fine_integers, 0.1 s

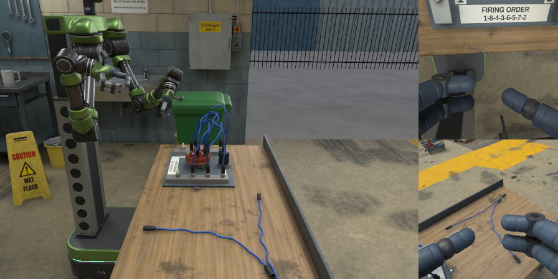R 361 -630 512, 80 -44 -40, -51 -86 -8, 26, tips 0 -22 129, 12 21 130, -12 21 131. L 419 -164 256, -18 -11 -98, -8 -99 13, 26, tips 0 22 129, 12 -21 130, -12 -21 131. Base. Camera 684 -1737 750, -2 93 -36, 100 2 1
36108,-62971,51195,23515,-7124,15656,2575,0,-2193,12908,1152,2083,13036,-1152,2100,13064,41922,-16422,25612,30083,-1304,-2642,2574,0,2206,12935,1151,-2064,13021,-1152,-2093,13072,0,0,0

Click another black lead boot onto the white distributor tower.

36090,-62922,51267,23512,-7111,15658,2609,0,-2189,12914,1152,2092,12985,-1151,2051,13046,41899,-16349,25651,30080,-1305,-2638,2630,0,2193,12934,1151,-2090,13033,-1151,-2119,13084,85,-3142,18
